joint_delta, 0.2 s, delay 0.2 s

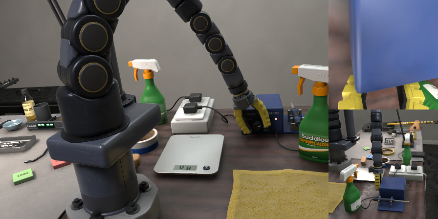R joints -57 16 -30 28 91 5 -84, 176 368 39, 32 13 -94, 91 21 34, 30. Camera 338 -363 374, -46 82 -34, 88 45 -13

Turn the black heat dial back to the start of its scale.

R735515515435221601627498
